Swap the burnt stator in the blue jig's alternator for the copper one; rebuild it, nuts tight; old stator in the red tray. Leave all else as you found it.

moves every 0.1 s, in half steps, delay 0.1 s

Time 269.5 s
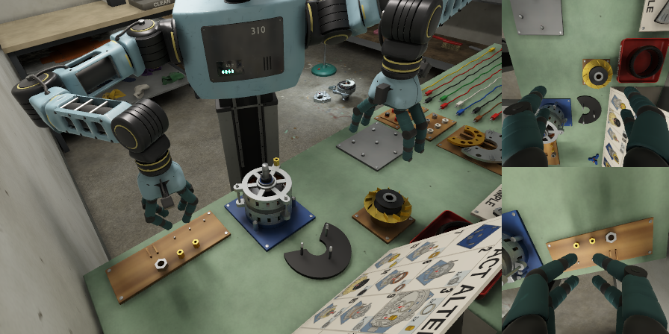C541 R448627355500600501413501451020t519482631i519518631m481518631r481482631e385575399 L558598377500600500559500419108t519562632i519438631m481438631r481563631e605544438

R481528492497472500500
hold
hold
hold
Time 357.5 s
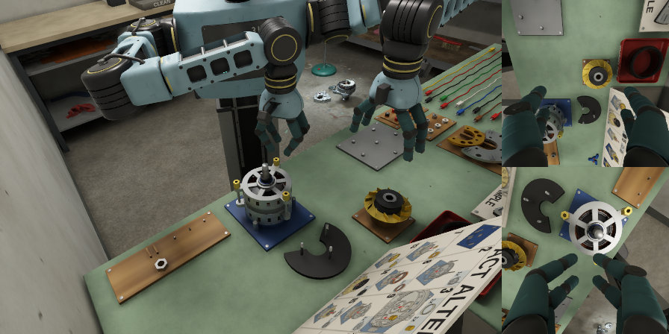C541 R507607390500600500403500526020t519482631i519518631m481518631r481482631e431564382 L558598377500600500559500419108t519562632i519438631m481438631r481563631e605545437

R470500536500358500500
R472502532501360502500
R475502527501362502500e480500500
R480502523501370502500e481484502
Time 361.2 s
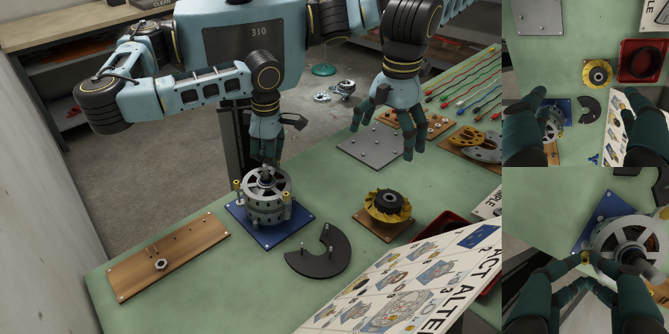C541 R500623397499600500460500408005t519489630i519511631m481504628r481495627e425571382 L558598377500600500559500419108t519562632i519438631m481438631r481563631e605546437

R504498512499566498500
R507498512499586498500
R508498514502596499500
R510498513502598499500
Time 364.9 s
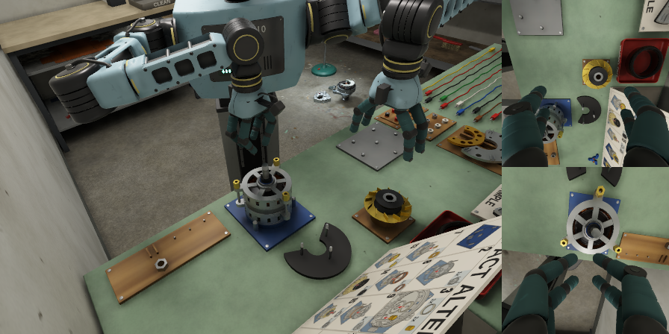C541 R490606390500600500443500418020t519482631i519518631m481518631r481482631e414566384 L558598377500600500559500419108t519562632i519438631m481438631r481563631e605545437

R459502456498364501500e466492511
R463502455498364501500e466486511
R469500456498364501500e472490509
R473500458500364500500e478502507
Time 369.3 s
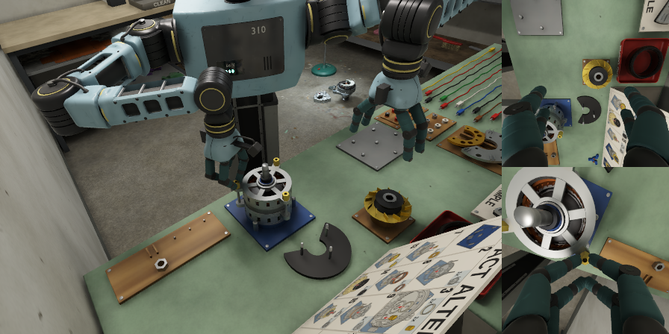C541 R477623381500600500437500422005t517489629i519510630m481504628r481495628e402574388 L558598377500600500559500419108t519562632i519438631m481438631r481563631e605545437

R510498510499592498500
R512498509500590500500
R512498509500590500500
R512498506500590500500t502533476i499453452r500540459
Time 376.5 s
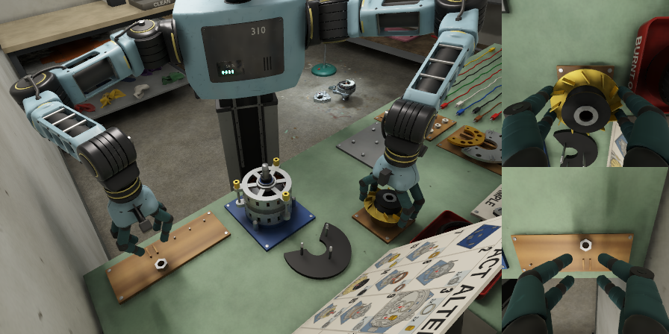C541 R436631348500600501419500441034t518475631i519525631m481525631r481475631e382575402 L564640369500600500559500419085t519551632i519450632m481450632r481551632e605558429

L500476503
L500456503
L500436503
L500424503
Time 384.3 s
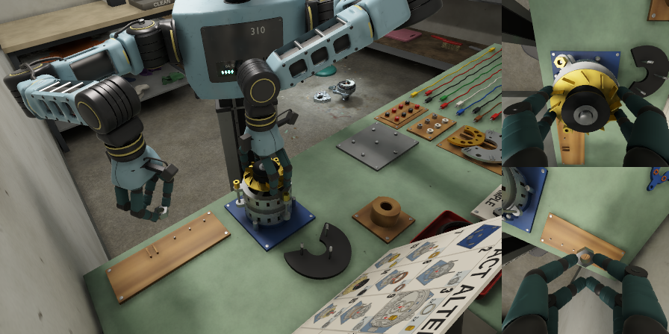C541 R443611351500600500456500410019t518483630i519518630m481507627r481494626e385569399 L498621380501600500559500419085t519551632i519449632m481450632r481550632e566542404

hold
hold
L501496502
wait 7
L502500503t500493501i500512501m500511501r500488501
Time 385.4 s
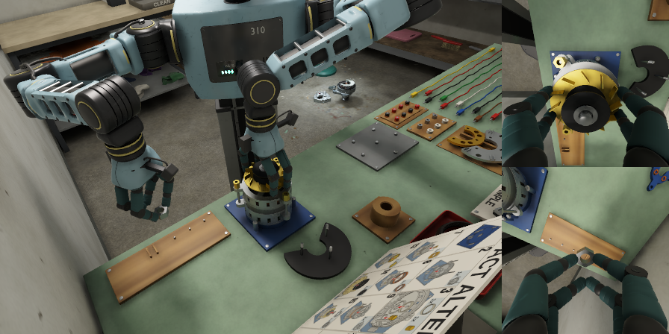C541 R443611351500600500456500410019t518483630i519518630m481507627r481494626e385569399 L498621380501600500559500419086t519551632i519449632m481449632r481551632e566542404

L502502503t500498500i500503500m500503500r500497500
L502504503t500501500i500499500m500499500r500501500
Lt500503500i500497500m500497500r500503500
Lt500505500i500495500m500494500r500506500
Lt500510500i500490500m500489500r500511500
L500500503i500492500m500491500r500508500
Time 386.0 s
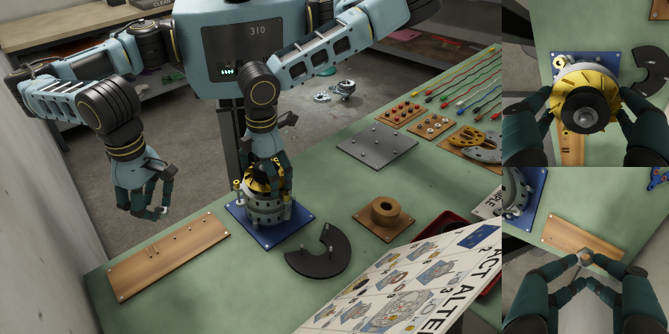C541 R443611351500600500456500410019t518483630i519518630m481507627r481494626e385569399 L498622380501600500559500419095t519556632i519444632m481445631r481556632e566542404

Lm500495500
hold
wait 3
L502492503
L502468503
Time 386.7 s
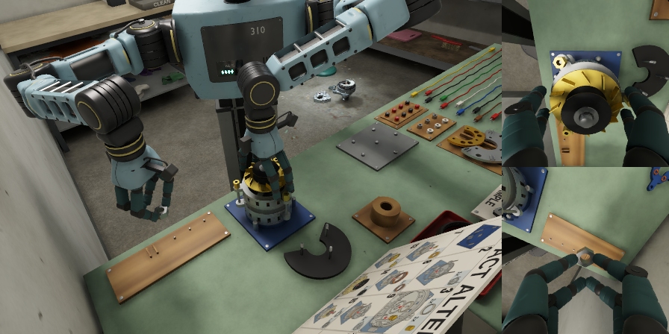C541 R443611351500600500456500410019t518483630i519518630m481507627r481494626e385569399 L497622380501600500559500419109t519563632i519438632m481437631r481562631e566542404

L502442503
L504420502
R508496507500494500500 L512410503
R529488515500472500500 L536410508
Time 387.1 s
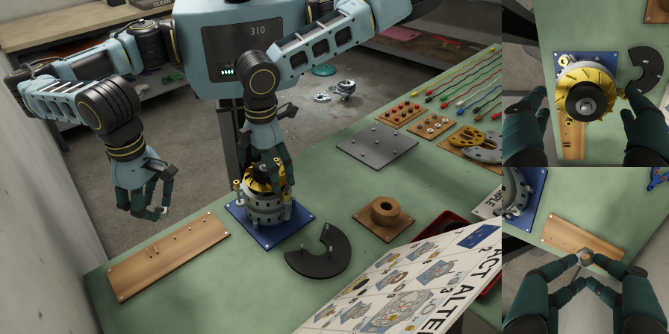C541 R443611351500600500456500410019t518483630i519518630m481507627r481494626e385569398 L498613380500600500559500419109t519563632i519438632m481437631r481562631e567538407

R558480529500444500500 L566418510
R588470543500414500500 L602436515
R613462552500392500500 L630456519
R627460557500380500500 L645470522
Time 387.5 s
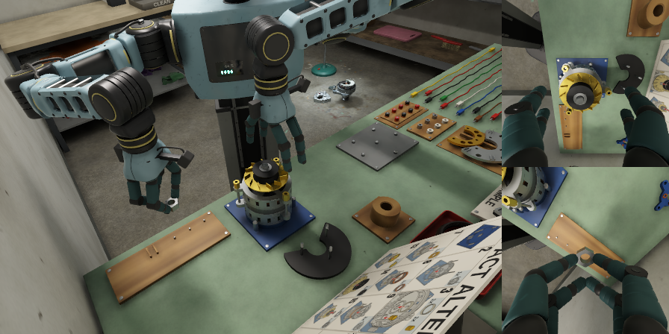C541 R452608355500600501486500401019t518483630i519518630m481507627r481494626e390567394 L508601381500600500559500419109t519563632i519438632m481437631r481562631e580535414

R633460559500374500500e585470453 L651476526
R639468563500370500500e594462455 L651478526
R640476564500372500500e602464459 L649478524
R636486565502378499500 L641480523
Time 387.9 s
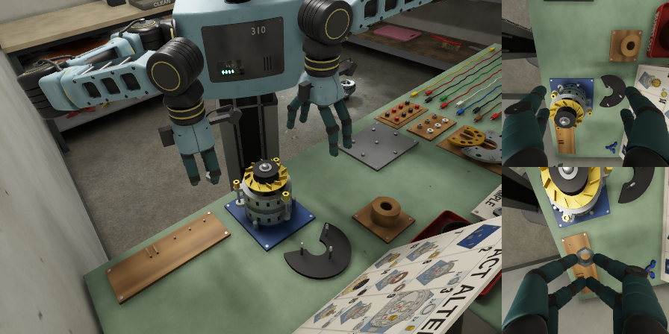C541 R473602364499600500553500415019t518483630i519518630m481507627r481494626e405562387 L532596384500600500559500419109t519563632i519438632m481437631r481562631e598540429

R625492561502390499500 L630482521
R602496551502410499500 L606486517
R575498538500432497500 L581488514
R544500524500458497500 L550492509
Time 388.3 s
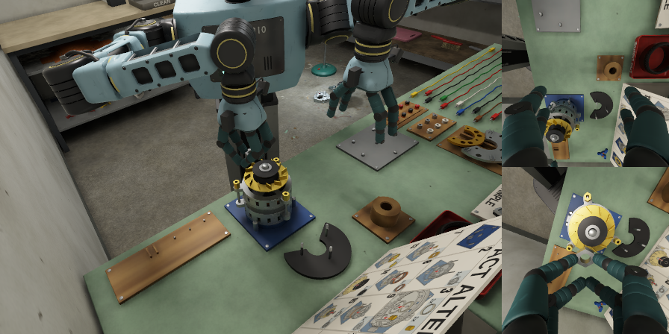C541 R493600373499600500591501458019t518483630i519518630m481507627r481494626e420561383 L552594387499600500559500419109t519563632i519438632m481437631r481562631e607546441

R521500514499478498500 L525496506
hold
hold
hold
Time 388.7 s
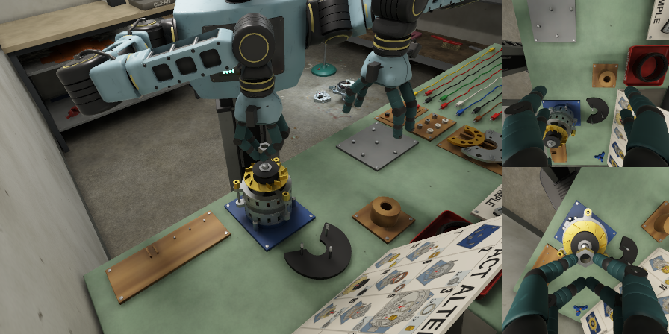C541 R497601375499600500596501471019t518483630i519518630m481507627r481494626e423561383 L556593388500600500559500419109t519563632i519438632m481437631r481562631e609548443

hold
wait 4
R496500501 L496498501
R493500500 L494498502
hold
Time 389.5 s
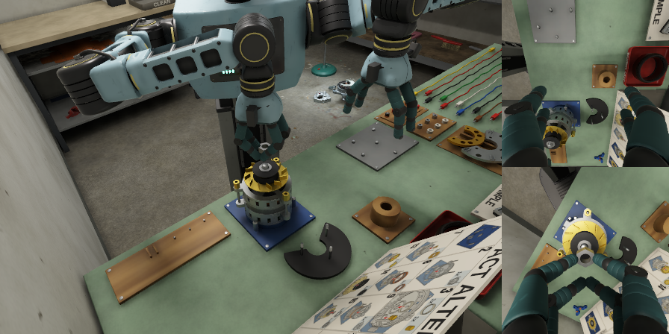C541 R497601375499600500596500471019t518483630i519518630m481507627r481494626e422561383 L557593388500600500559500419109t519563632i519438632m481437631r481562631e609548443

hold
R497498502
hold
hold
R497522502t500512496i500478490m500490495r500508496
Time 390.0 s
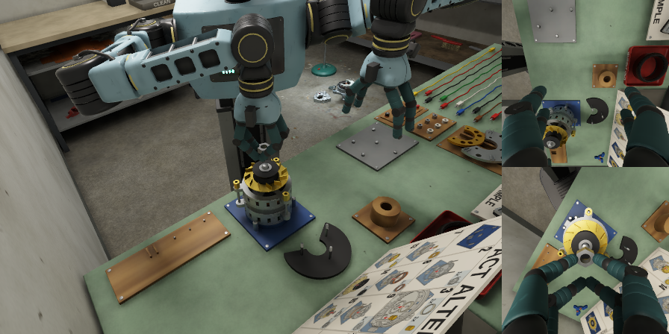C541 R496601375499600500596500471019t518483630i519518630m481507627r481494626e422561383 L556593388500600500559500419109t519563632i519438632m481437631r481562631e608548443

R497542502t500524488i500463476m500474482r500523484
R497550502t500535478i500451457m500462464r500536467
R496544501t500536477i500452456m500462464r500536466
R497532502i500451455m500462463r500536466
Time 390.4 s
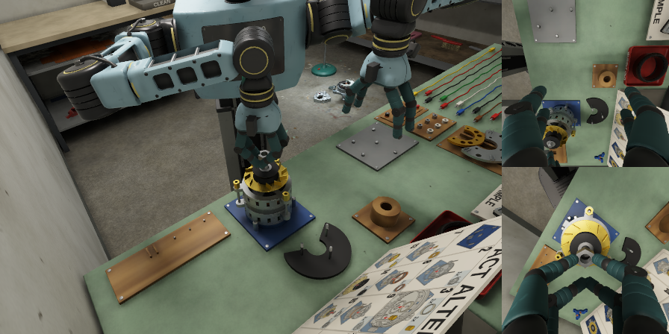C541 R496607375499600500596501471017t518484629i519516630m481505627r481496625e421564383 L556593388500600500559500419109t519563632i519438632m481437631r481562631e608548443

R497524502
R497516502
hold
R498502501
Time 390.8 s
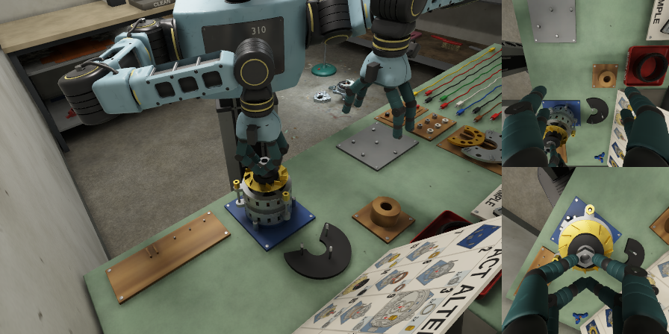C541 R496610375500600500596500471016t518484629i519516630m481505627r481496625e421566383 L556593388500600500559500419109t519563632i519438632m481437631r481562631e608548443

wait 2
R498502501500504500500
R497502502500514500500
R490502507500554500500
R486502511500600500500
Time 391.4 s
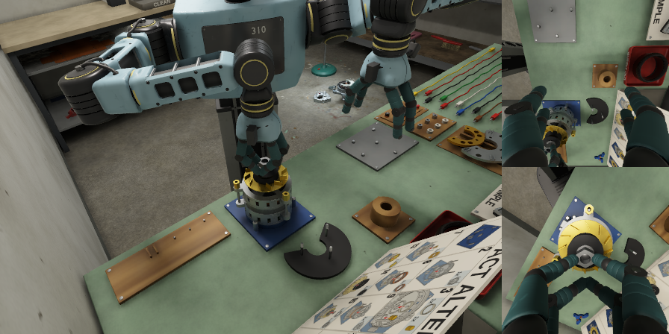C541 R496610375500600500594500467016t518484629i519516630m481505627r481496625e421566383 L556593388500600500559500419109t519563632i519438632m481437631r481562631e608548443

R482502516500634500500
R482502519500652500500
R485500524500658500500 L498498501
R491500527500660500500
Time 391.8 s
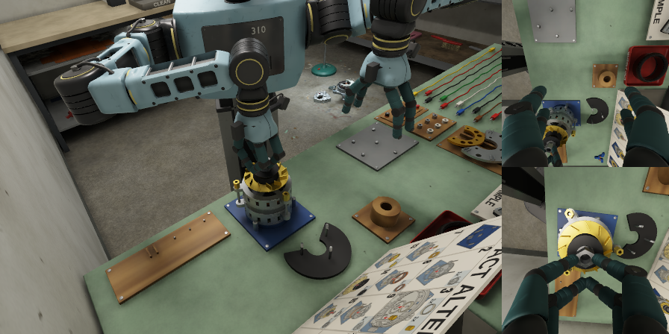C541 R494610377500600500551500414016t518484629i519516630m481505627r481496625e418566383 L556593388500600500559500419109t519563632i519438632m481437631r481562631e608548443

R496500528500660500500e498488501
R501500527500662500500
R507500525500660500500
R513500523500660500500
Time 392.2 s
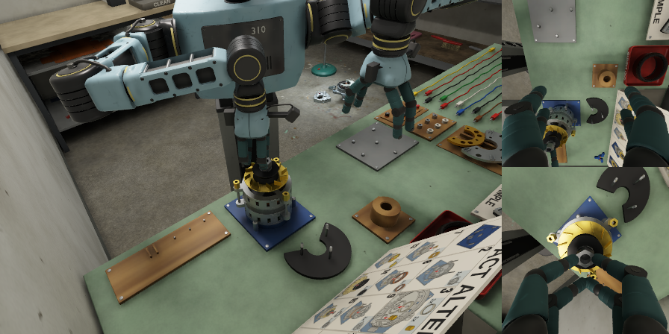C541 R493610381500600500467500406016t518484629i519516630m481505627r481496625e418564383 L556593388500600500559500419109t519563632i519438632m481437631r481562631e608547443

R517500519502660499500
R521500514502660499500
R522500509502660499500
R524500505500660500500
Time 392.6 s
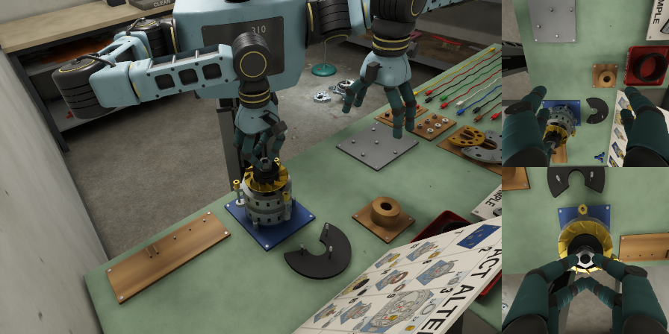C541 R496611384500600500406500465017t518484629i519516630m481505627r481496625e420563383 L556593388500600500559500419109t519563632i519438632m481437631r481562631e608547443

R522500499500660500500
R522500493500660500500e523482500
R519500488500660500500 Le498494501
R516500485499660498500
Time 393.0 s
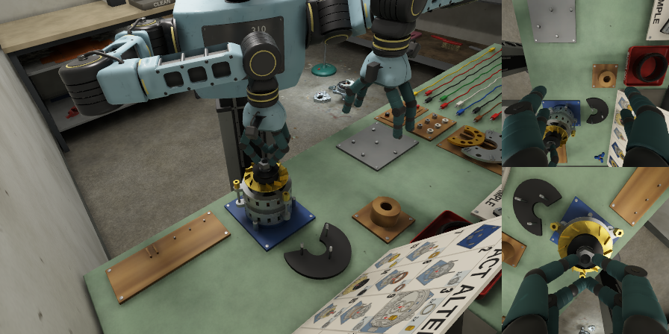C541 R500611384500600500413500550017t518484629i519516630m481505627r481496625e424560383 L556593388500600500559500419109t519563632i519438632m481437631r481562631e608547443

R511500481499660498500
R507500480499660498500
R500500477500660500500
R496500475500660500500
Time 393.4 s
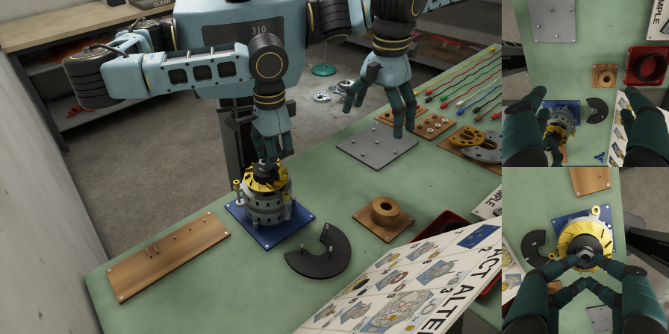C541 R502611381500600500483500598017t518484629i519516630m481505627r481496625e426558383 L556593388500600500559500419109t519563632i519438632m481437631r481562631e608547443

R490500477500658500500
R485500481499658498500
R481500485499660498500
R480500487500652500500
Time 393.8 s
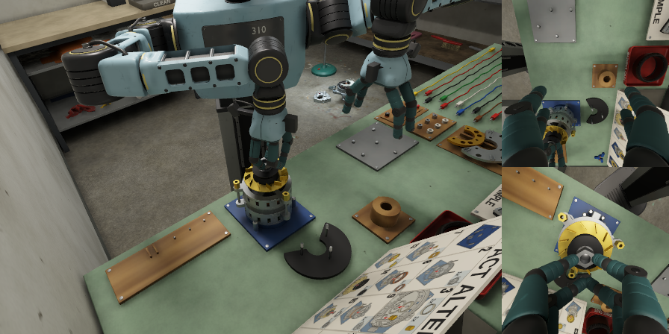C541 R501611377500600500564500577016t518484629i519516630m481505627r481496625e425556383 L556593388500600500559500419109t519563632i519438632m481437631r481562631e608547443

R484500492500612500500
hold
hold
hold
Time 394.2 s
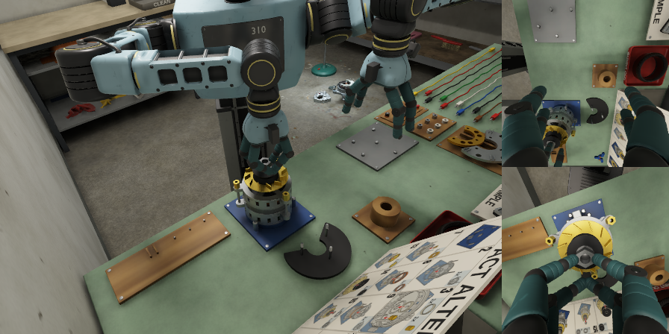C541 R499611375500600500596500529016t518484629i519516630m481505627r481496625e423555384 L556593388500600500559500419109t519563632i519438632m481437631r481562631e608547443

hold
hold
R497498502500496500500t501528485i499458469m500469474r500529476
R498498504500492500500t500510496i500483493m500488493r500511494
R500498503500490500500t500499500i500501500m500501500r500499500
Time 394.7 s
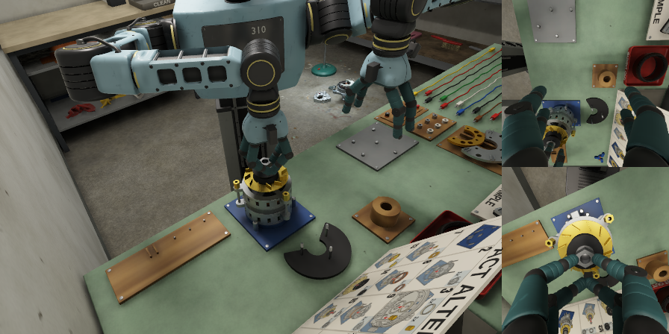C541 R499611375500600500596500528017t519484629i519517630m481505627r481496626e423555384 L556593388500600500559500419109t519563632i519438632m481437631r481562631e608547443

R500500503500488500500t500497500i500503500m500503500r500497500
R500500503500488500500t500496500i500505500m500504500r500496500
R501500504500480500500t500488501i500511500m500516502r500484503
R505498506500444500500t500488501m500517503r500482504
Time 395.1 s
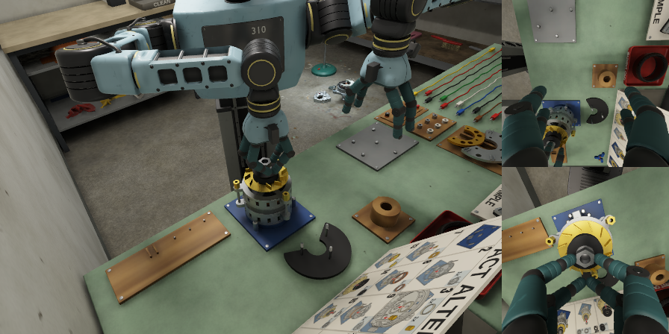C541 R499611375500600500594500534026t518479630i519521630m481510627r481492626e423556384 L556593388500600500559500419109t519563632i519438632m481437631r481562631e608547443

R511498511500404500500t500494501i500506501m500515503r500483504
R514500515499370498500m500509502
R513500520499356498500m500505501r500494501
R510498523499348498500
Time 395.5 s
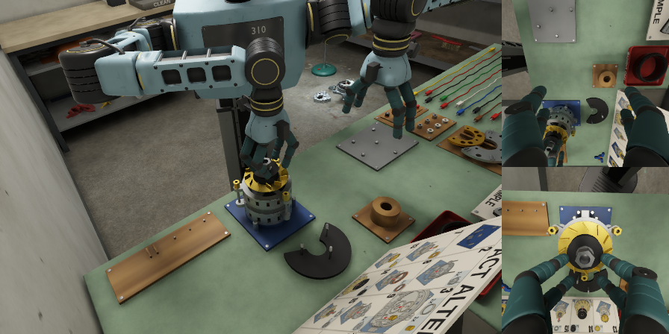C541 R501611377500600500565500576042t518470631i519529631m481526631r481474630e425557383 L556593388500600500559500419109t519563632i519438632m481437631r481562631e608547443

R505498526500348500500m500502500
R499498526500346500500
R494500525500346500500
R490500523500346500500
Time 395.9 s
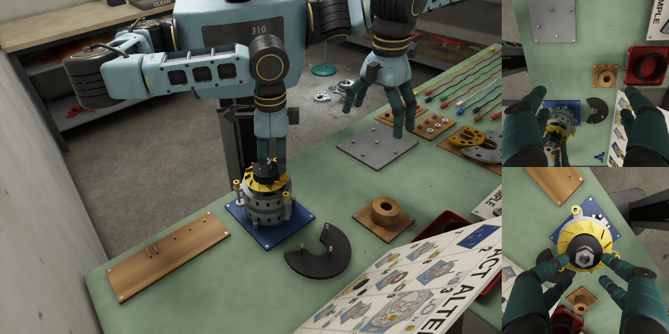C541 R502611380500600500488500599042t518471631i519529631m481529631r481472631e426559383 L556593388500600500559500419109t519563632i519438632m481437631r481562631e608547443

R485500524500346500500
R482498519499346498500
R478500517499346498500
R476500511500346500500
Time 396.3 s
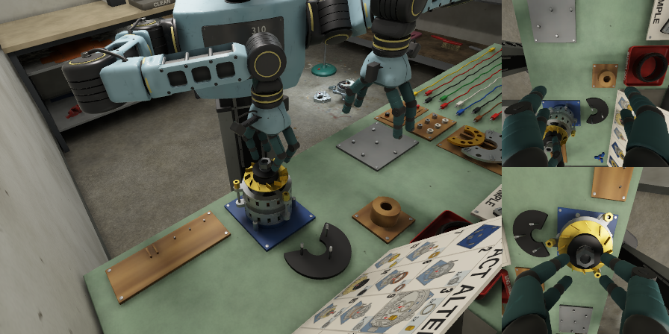C541 R501611384500600500417500556042t518471631i519529631m481529631r481472631e423561383 L556593388500600500559500419109t519563632i519438632m481437631r481562631e608547443

R474500505500346500500
R473498501500346500500
R474498495500348500500
R477500493500346500500
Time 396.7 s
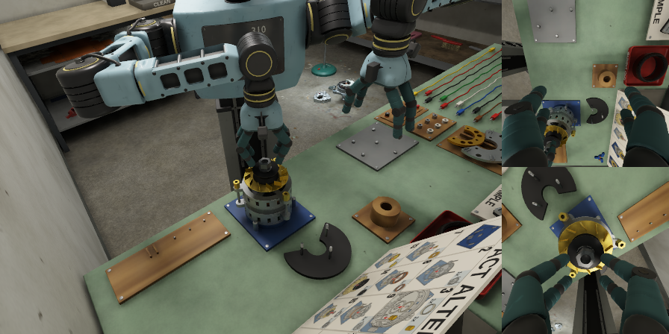C541 R497611384500600500403500476042t518471631i519529631m481529631r481472631e420563383 L556593388500600500559500419109t519563632i519438632m481437631r481562631e608547443

R479500489500346500500e487504503
R482500483500346500500
R487498480500346500500
R491498479500346500500
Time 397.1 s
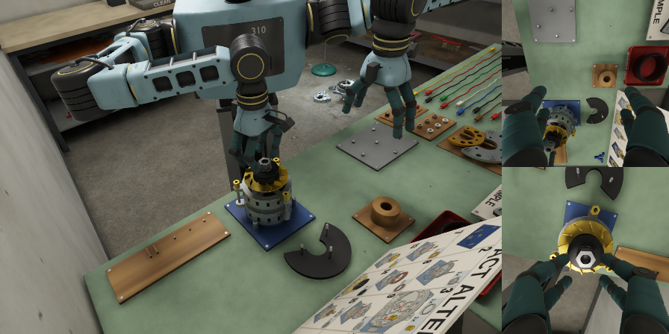C541 R494611382500600501454500411042t518471631i519529631m481529631r481472631e418564383 L556593388500600500559500419109t519563632i519438632m481437631r481562631e608547443

R496500478500346500500t500504500i500496500m500497500r500503500
R501500479500346500500t500510498i500484496m500484497r500515497
R505500481500352500500t500504500i500495500m500496500r500504500
R506498485499386498500t500511501i500489501m500489501r500510501
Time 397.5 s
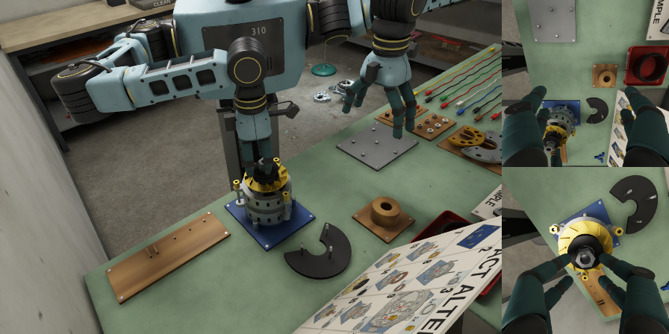C541 R493611378499600501535501406028t518477630i519521630m481521630r481479630e418566383 L556593388500600500559500419109t519563632i519438632m481437631r481562631e608547443

R504498492499426498500t500510501i500503501m500492501r500508501
Rt500505499i500493498m500493498r500507499
R498500501500490500500t500516491i500469484m500474485r500526486
R498500501500504500500t500528481i500452465m500460468r500540468
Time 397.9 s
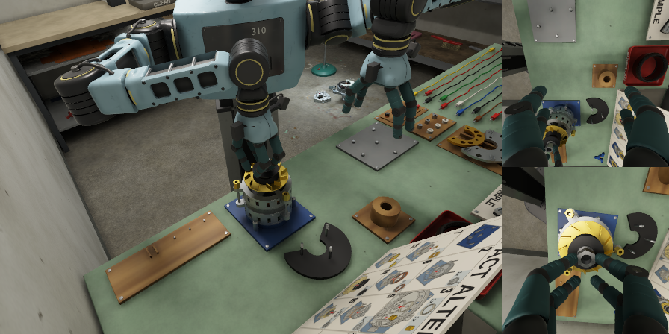C541 R494611377500600500570500429020t518483631i519519631m481513630r481487630e419566383 L556593388500600500559500419109t519563632i519438632m481437631r481562631e608547443

R498498504500518500500t500534476i500450456m500461463r500539462
R493498510500556500500t500533478i500452457m500465468r500535467
R491498517500600500500t500535477i500450455m500464467r500536466
R490498523500632500500
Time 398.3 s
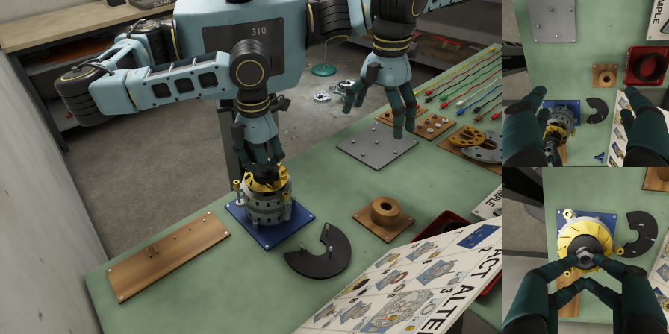C541 R494611377500600500558500418017t518484629i519517630m481504625r481495626e418566383 L556593388500600500559500419109t519563632i519438632m481437631r481562631e608547443

R492498526500648500500e491490502
R498498527500654500500e496488501
R502498526500658500500e503486500
R507498525502658499500
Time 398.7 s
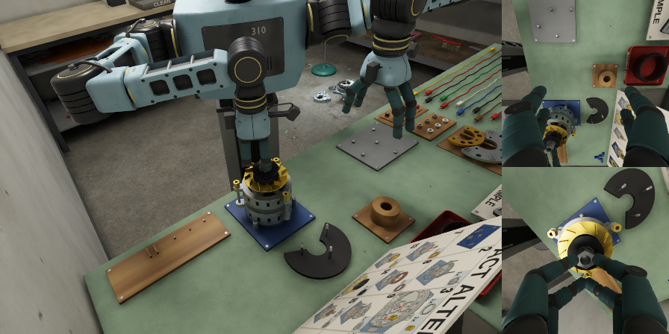C541 R493611381500600500482500402016t518484629i519517630m481504625r481495626e418564383 L556593388500600500559500419109t519563632i519438632m481437631r481562631e608547443

R513498523502658499500
R517498519502658499500
R519498515500658500500
R520498510500658500500
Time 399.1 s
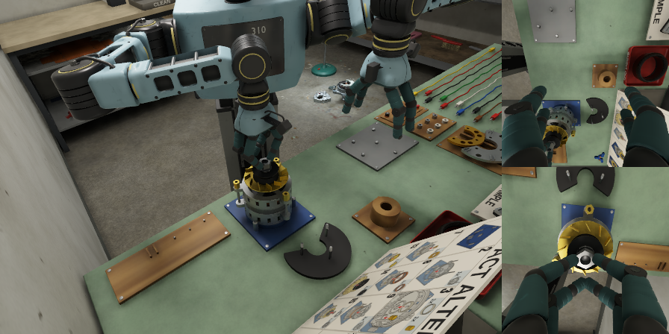C541 R496611384500600500413500450016t518484629i519517630m481504625r481495626e420563383 L556593388500600500559500419109t519563632i519438632m481437631r481562631e608547443

R522498506499656498500
R523498500499656498500
R521498494499656498500
R519498488499658498500
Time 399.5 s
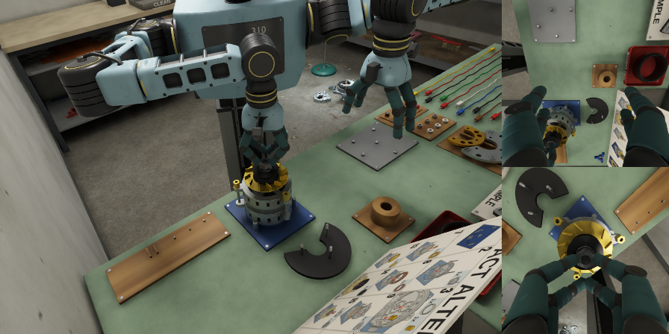C541 R499611384500600500406500533016t518484629i519517630m481504625r481495626e424561383 L556593388500600500559500419109t519563632i519438632m481437631r481562631e608547443

R516498485499658498500
R511498481499658498500e511482501
R507498480499658498500
R501496479499658498500
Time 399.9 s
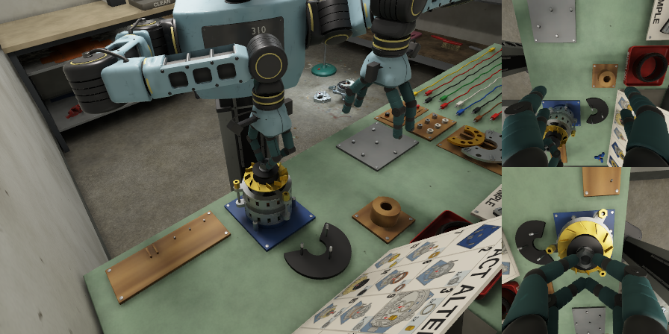C541 R502611381500600500464500593016t518484629i519517630m481504625r481495626e426559383 L556593388500600500559500419109t519563632i519438632m481437631r481562631e608547443

R496498478500658500500
R491498479500656500500
R487498480500656500500
R482498483498656501500
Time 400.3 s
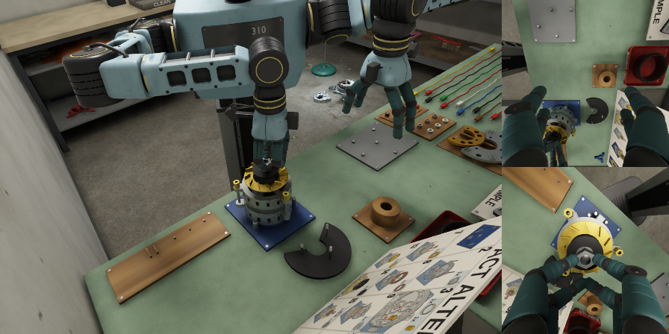C541 R502611378500600500547500588016t518484629i519517630m481504625r481495626e425557383 L556593388500600500559500419109t519563632i519438632m481437631r481562631e608547443

R480496487498650501500
R484496492498610501500t501534478i500450454m500464466
hold
R493498500500526500500
